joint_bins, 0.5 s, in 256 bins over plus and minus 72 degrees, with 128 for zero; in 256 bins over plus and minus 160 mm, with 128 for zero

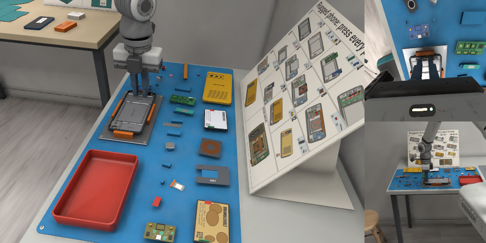R joints -31 46 105 0 29 -41, 512 268 33, -1 -1 -100, 95 -31 0, 14. Torso joints 545. Camera 502 -311 407, 17 75 -64, 98 -18 5

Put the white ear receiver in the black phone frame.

128 128 128 128 128 128 68 128
